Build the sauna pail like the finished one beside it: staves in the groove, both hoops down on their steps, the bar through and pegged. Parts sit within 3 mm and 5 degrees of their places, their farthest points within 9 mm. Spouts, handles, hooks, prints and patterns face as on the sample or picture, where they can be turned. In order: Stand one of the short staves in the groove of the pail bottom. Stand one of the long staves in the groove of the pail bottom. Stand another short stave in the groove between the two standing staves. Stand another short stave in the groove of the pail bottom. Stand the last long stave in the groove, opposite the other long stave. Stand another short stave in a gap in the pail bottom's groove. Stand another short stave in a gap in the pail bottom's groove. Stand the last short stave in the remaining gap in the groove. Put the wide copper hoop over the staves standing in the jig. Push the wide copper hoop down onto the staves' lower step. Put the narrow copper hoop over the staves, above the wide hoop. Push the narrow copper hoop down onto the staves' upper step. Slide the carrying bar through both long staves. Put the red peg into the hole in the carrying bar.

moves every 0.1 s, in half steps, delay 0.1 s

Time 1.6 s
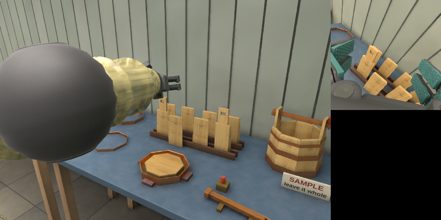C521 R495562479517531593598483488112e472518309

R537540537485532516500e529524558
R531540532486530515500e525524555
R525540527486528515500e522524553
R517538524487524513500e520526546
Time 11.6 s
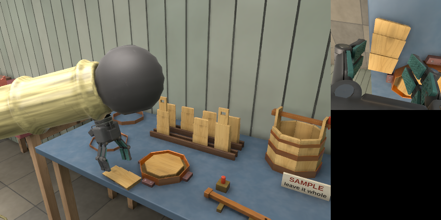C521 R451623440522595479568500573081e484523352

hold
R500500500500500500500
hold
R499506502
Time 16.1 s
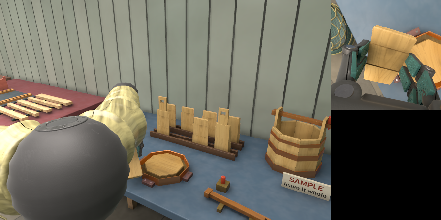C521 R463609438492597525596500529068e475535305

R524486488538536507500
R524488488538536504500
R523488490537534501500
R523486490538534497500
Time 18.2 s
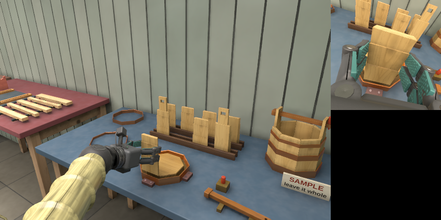C521 R482605428551535579584501446068e448557266

R500510500
R500510500501500498500
R500510500
R499510502
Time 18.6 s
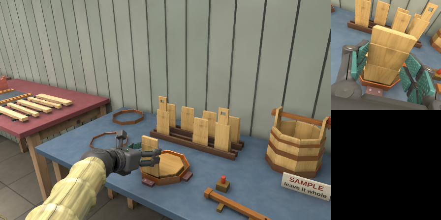C521 R482607428551534579584500446068e449557266

R499510502
R500510500
R498512499
R498512499
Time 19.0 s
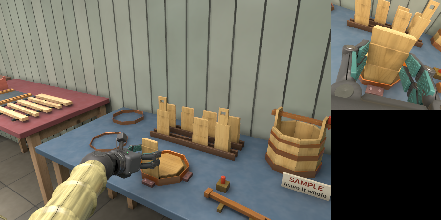C521 R482609428551534579584500446068e449557267

R500510500
R499510502
R499510502
R499510502
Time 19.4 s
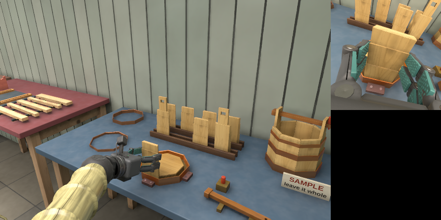C521 R482612428551534579584500446068e450558267

R500510500
R500510500
R499500502
hold
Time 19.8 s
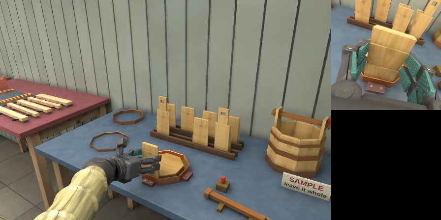C521 R482613428551533579584500446068e450558268

hold
hold
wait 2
R500500500500500500514
hold
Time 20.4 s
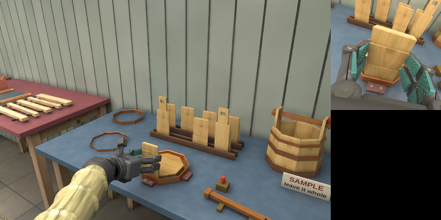C521 R482613428551534579584500446068e450558268

hold
hold
R499496502
R499482502
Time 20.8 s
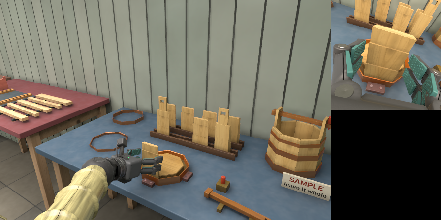C521 R482613428551534579584500446083e450558268

R500466500
R502440501
R506416505
R521402516497500500500
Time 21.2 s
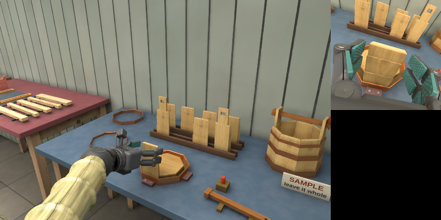C521 R482606428551534579584500446083e449557266

R540402526496500502500
R565418540495500504500
R585440551494500505472
R594462558494500505500
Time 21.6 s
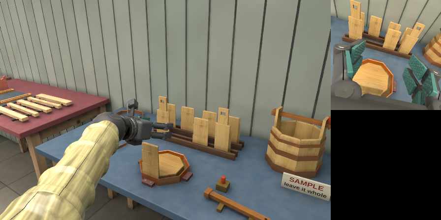C521 R491585434550537578584500446083e452552269

R599478562492502504500
R600486563492502504500e555466576
R602488562492502504500e551468581
R602490562491502505500e547464580
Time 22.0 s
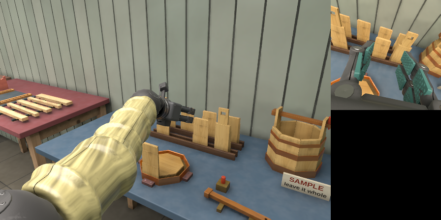C521 R515578448549544575584500446055e464543285

R602490562491502505500
R602490562492502504500
R602486562492502504500
R592492554492502504500
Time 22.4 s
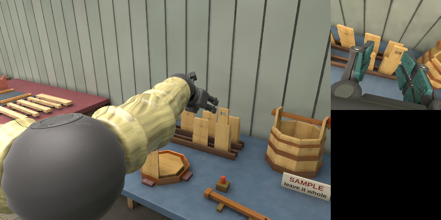C521 R538575462547551572584500445055e474534304

R580492547493502502500
R558494533495502504500e519492558
R538496522e512498537
R518502509
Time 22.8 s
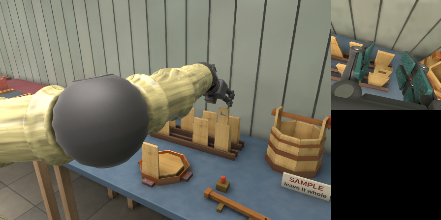C521 R553573471546555570583500445055e479528321

R505502504498500499500
hold
hold
hold
hold
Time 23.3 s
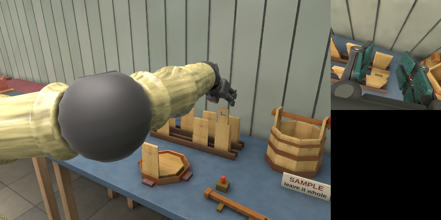C521 R555573472546556569583500445055e480528323

R500510503
R502522507
R504530508
R504534508
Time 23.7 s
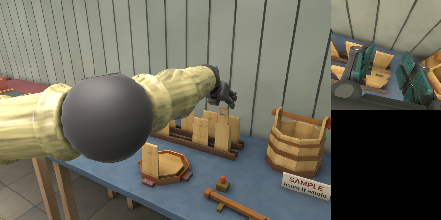C521 R556577473546556569583500445055e481528324

R501530506
R499526504
R499524504
R500520503
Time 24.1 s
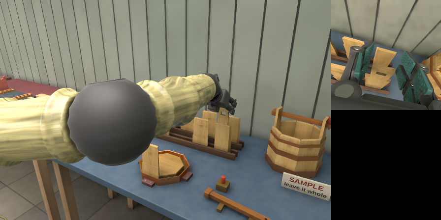C521 R557584474546556569583500445055e481531326

R499510502
R499502502502502501460
R499498502500502500460
R499496502500500500460
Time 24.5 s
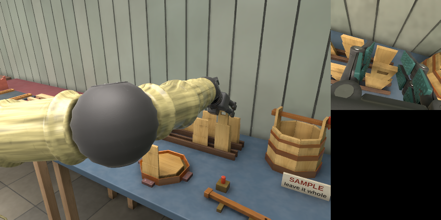C521 R557586474546556569583501444048e482532326

R497496500500500500460
hold
hold
hold
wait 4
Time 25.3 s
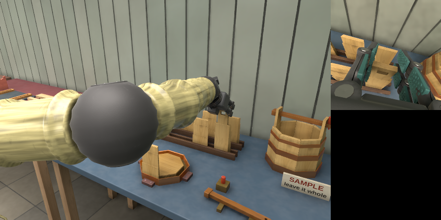C521 R557585474546556569583500444039e482532326

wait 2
R499482502
R497466500
R494456498500502500500
R489458494500508500500
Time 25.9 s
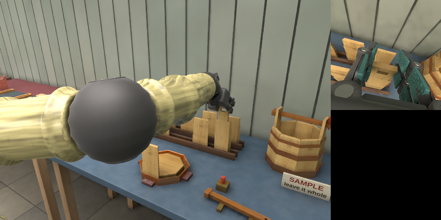C521 R556581474546556569583501444039e481530326

R481472485500520500500
R470486474500532500500
R459492465498542499500
R451492459498552499500
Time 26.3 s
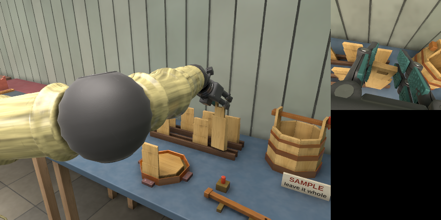C521 R551576470558556559571501430039e480528323

R448490457500556500500
R448490457500556500500e503494515
R448492457500556500500
R446494455497558500500
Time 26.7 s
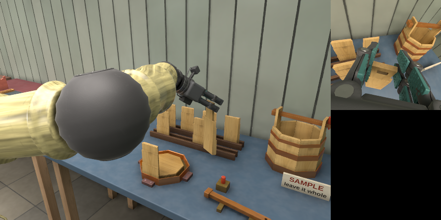C521 R540574460577555532537501407039e480527323

R446494455497558500500
R444494454499558502500
R444494454499556502500
R446494455497556500500
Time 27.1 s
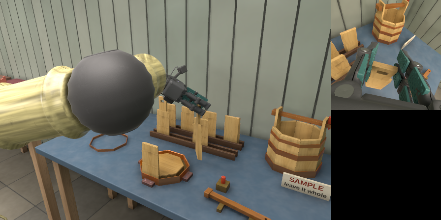C521 R530572451583555502501501400039e481523331

R446496455497558500500e500464558
R446496458497554500500e493446555
R453498463499546502500e489446547
R464508472499536502500e489456540
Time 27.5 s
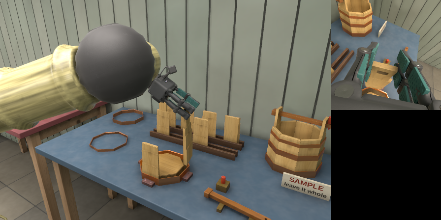C521 R518571441577555469462501408039e481515342

R478520483499524502500e491466534
R491526493499512502500e492472524
R497516498e495482514
hold
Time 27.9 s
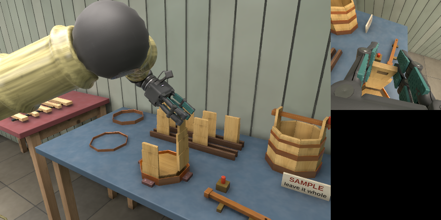C521 R513575437570555454445501417039e479507349

hold
R499502502
hold
hold
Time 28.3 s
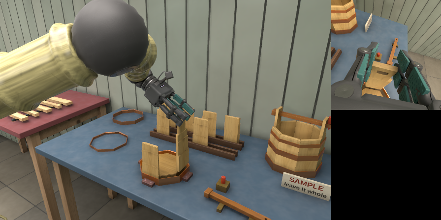C521 R513576437570556455445501417039e478506349

R499502502
R499506502e497492508
R499510502e495486509
R498508503e495488509
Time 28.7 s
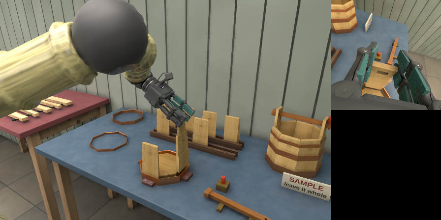C521 R513577437570555455445501416039e478505350

R499508502e497490508
R500510500e497492508
R499510502e495488509
R499512502e494488511
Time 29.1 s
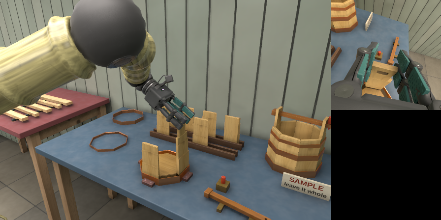C521 R513579437570555455445501417039e477503352

R499510502e495488509
R500510500e497490508
R498510499e497490508
R497510500e495490509
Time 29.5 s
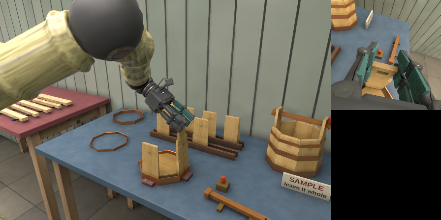C521 R513581437570555455445501416039e476501354

R499510502e494490511
R499508502e494490511
R500510500e495490509
R500510500e495488509
